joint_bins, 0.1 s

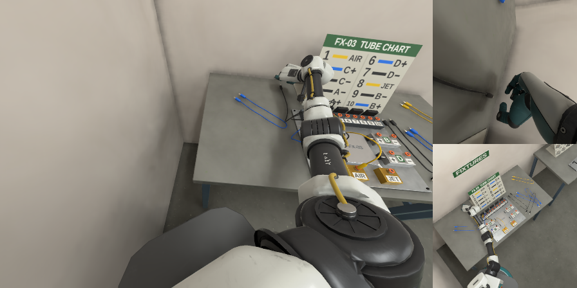R joints 56 52 47 63 -53 -96, 603 -721 45, 46 -59 -67, 79 61 0, 12, tips 17 28 107, 17 66 108, 6 44 74, -10 40 66, -21 39 59. Torso joints 208. Base. Head -27 48. Camera 142 -41 486, 46 -30 -84, -45 -89 7

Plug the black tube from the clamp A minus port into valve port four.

128 128 128 128 128 128 31 128 128 128 128 128 128 128 128 128 128 128 128 128 128 128 128 128 128 128 128 128
